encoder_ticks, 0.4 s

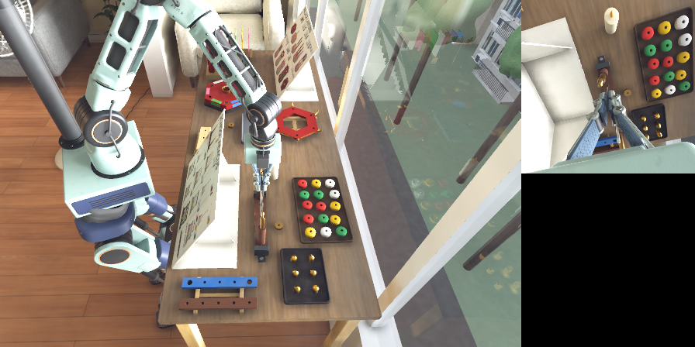R joints -11 31 -47 118 33 44 -124, 401 -193 156, 0 0 -100, 93 -37 0, 4. Torso joints 375. Base. Camera 140 -758 921, 27 60 -75, 92 -39 2
1920,2401,1515,3393,2420,2552,633,4,375,0,0,2048

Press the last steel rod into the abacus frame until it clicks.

1946,2424,1545,3400,2447,2521,612,0,375,0,0,2048
